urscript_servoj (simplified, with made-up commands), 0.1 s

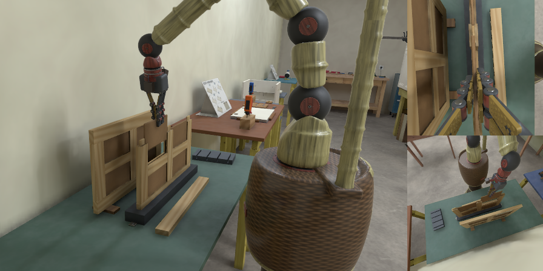R joints 15 8 26 96 -15 51 -77, 534 -196 346, -6 -20 -98, -95 32 0, 5. Torso joints 300. Base. Camera 350 959 627, 1 -96 -28, -100 -2 4
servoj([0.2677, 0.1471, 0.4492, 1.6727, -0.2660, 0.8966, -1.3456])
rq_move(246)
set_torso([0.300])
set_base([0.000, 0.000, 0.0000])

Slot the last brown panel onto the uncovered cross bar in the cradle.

servoj([0.2686, 0.1684, 0.4730, 1.6763, -0.2773, 0.8484, -1.3303])
rq_move(255)
